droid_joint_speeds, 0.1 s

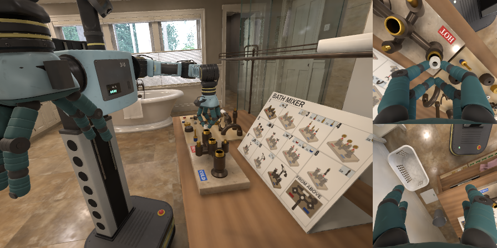R joints -36 85 63 116 -82 116 114, 345 -430 304, 0 0 -100, 0 100 0, 112, tips 19 -66 131, 19 66 131, -19 66 131, -19 -66 131. L joints 80 37 -85 102 83 -91 38, 462 118 143, -1 0 -100, -90 44 1, 15, tips 19 16 131, 19 -15 131, -19 -7 129, -19 6 129. Torso joints 650. Base. Camera 586 -578 416, -30 89 -36, 95 29 -7

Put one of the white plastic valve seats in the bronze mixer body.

[-0.01, 0.00, -0.01, -0.02, -0.01, -0.01, -0.01, 0.00, 0.000, 0.000, 0.000, 0.000, 0.000, 0.000, 0.000, 0.000, 0.000, 0.000, 0.000, 0.000, 0.00, -0.02, 0.00, -0.02, 0.00, 0.00, 0.00, 1.00, 0.000, 0.000, 0.000, 0.000, 0.000, 0.000, 0.000, 0.000, 0.000, 0.000, 0.000, 0.000, 0.000, 0.000, 0.000, 0.00]
